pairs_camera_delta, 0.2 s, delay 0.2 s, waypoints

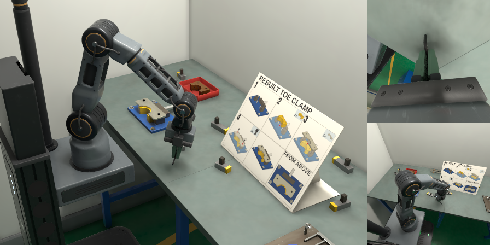R -25 102 1640, -16 83 53, 97 23 -7, 4. Base. Camera 985, 0 -86 -51

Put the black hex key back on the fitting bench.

position x=+0 y=+9 z=+5 grip=-3 | base forward=+0 left=+0 turn_left=+0.0
